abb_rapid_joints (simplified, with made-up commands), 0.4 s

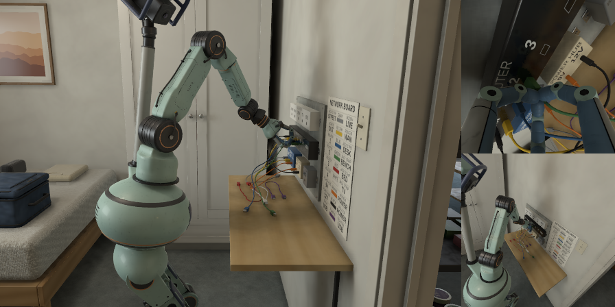R joints -27 22 115 -104 33 -44, 569 156 1032, 76 -17 -62, -59 22 -78, 0, tips 0 -6 131, 8 4 134, -7 4 134. Torso joints 285. Base. Camera -144 -1226 1344, 29 93 -23, 96 -30 1
MoveAbsJ [-26.8,21.7,115.1,-104.0,32.8,-44.4], v10, fine, tool0;
g_MoveTo 0.0;
Set_thumb [0.0,-6.5,131.2];
Set_index [8.2,3.6,133.5];
Set_middle [-7.5,3.8,133.5];
Set_torso [285.2];
Set_base [0.0,0.0,0.0];

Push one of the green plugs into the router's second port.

MoveAbsJ [-27.4,21.4,116.3,-104.8,33.5,-43.0], v20, fine, tool0;
g_MoveTo 3.9;
Set_thumb [0.0,3.5,123.2];
Set_index [-10.6,-6.2,116.9];
Set_middle [12.4,-6.4,116.2];
Set_base [0.2,0.0,0.0];
